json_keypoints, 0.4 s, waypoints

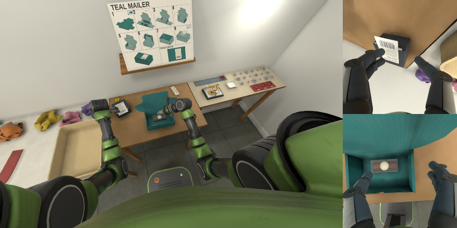R 555 -71 134, 47 4 -88, 9 -100 1, 121, tips 0 -70 145, 12 68 146, -12 69 146. L 614 330 129, 49 -16 -86, -27 91 -32, 64, tips 0 41 146, 12 -40 147, -12 -40 147. Base. Camera 100 -12 851, 51 -10 -86, -19 -98 0
{"right": {"points": [498.2, -75.9, 239.6, 548.6, -0.8, 133.6, 561.5, -141.7, 134.3], "thumb": [0.0, -69.9, 145.0], "index": [11.5, 68.3, 146.4], "middle": [-11.5, 69.1, 146.1]}, "left": {"points": [555.8, 348.4, 231.7, 603.3, 367.9, 115.4, 625.5, 291.6, 141.9], "thumb": [0.0, 41.1, 145.6], "index": [11.5, -39.7, 146.6], "middle": [-11.5, -39.7, 146.9]}, "base": [0.0, 0.0, 0.000]}

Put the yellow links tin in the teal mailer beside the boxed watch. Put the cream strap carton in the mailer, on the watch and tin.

{"right": {"points": [554.1, -214.0, 213.4, 592.9, -138.3, 103.3, 613.3, -277.8, 104.8], "thumb": [0.0, -69.8, 145.1], "index": [11.5, 67.8, 146.5], "middle": [-11.5, 69.0, 146.2]}, "left": {"points": [581.0, 348.7, 242.3, 616.8, 386.0, 126.2, 621.0, 302.3, 130.9], "thumb": [0.0, 41.4, 145.6], "index": [11.5, -40.3, 146.5], "middle": [-11.5, -40.0, 146.9]}, "base": [-0.1, 0.0, 0.000]}
